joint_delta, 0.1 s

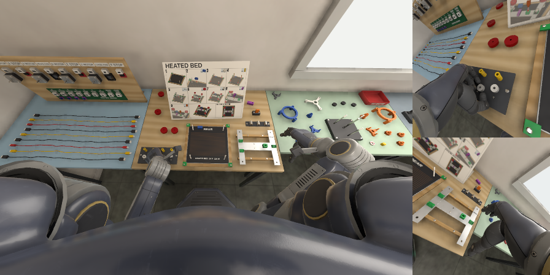R joints 30 -3 18 129 28 -98 -37, 322 -341 151, 0 0 -100, 100 0 0, 96, tips 15 -12 123, 21 106 124, 4 106 125, -13 107 122, -28 104 102. L joints -10 -29 -4 114 -34 -62 70, 321 218 1, 9 -9 -99, -72 -69 0, 14, tips 17 -26 106, 17 -68 107, 7 -43 74, -10 -40 66, -22 -39 60. Torso joints 664. Base. Head 0 63. Camera 94 -1 685, 45 0 -89, 0 -100 0

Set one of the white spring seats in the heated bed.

L500500500498500501501494t500496500i501505500m500500500r500501500l500500500 E500500
